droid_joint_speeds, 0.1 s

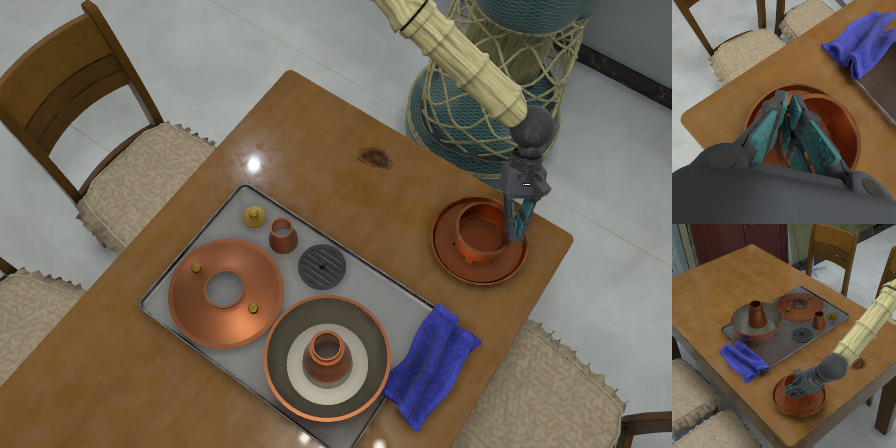R joints 115 19 59 105 65 51 83, 822 91 891, 61 17 -77, 29 -96 1, 7. Torso joints 521. Camera 1480 -109 2181, -39 -12 -91, -31 95 0

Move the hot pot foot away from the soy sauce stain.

[-0.04, -0.04, -0.01, -0.03, -0.03, 0.00, 0.03, 1.00, 0.000]
